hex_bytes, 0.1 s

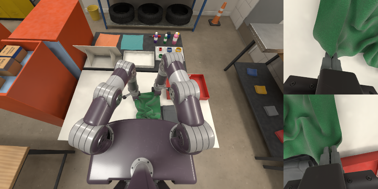R 123 888 461, -2 99 13, -4 -13 99, 7. L -54 930 431, 3 100 9, 25 8 -97, 5. Base. Head 0 63. Camera 1017, 0 89 45, 100 0 0

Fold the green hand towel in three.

8198127BC7A880A7F2EDB7AF7BD78285F82C858FFF800800800800800
